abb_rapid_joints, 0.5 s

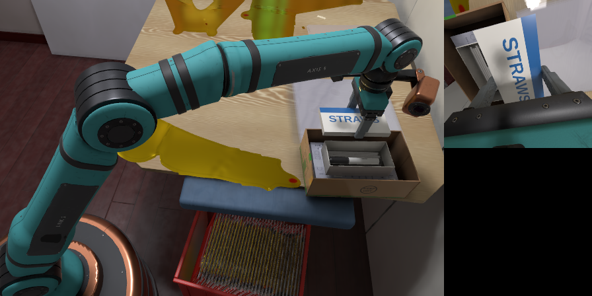R joints 18 32 65 0 84 21, 922 -275 880, 0 0 -100, 63 78 0, 84. Camera 320 -512 1508, 35 48 -81, 80 -60 -1
MoveAbsJ [17.7,31.5,64.5,-0.1,83.7,21.0], vmax, fine, tool0;
g_MoveTo 84.1;

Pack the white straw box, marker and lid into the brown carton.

MoveAbsJ [20.3,29.9,68.6,-3.6,80.5,19.1], vmax, fine, tool0;
g_MoveTo 82.7;
